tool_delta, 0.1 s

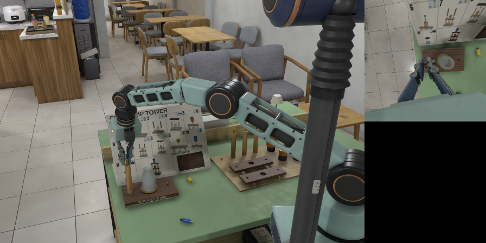R -229 633 1064, -13 96 24, 89 1 46, 11. Base. Camera 805, -1 41 91, 100 2 0

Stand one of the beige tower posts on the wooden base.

R499501504500500500501 B500500500
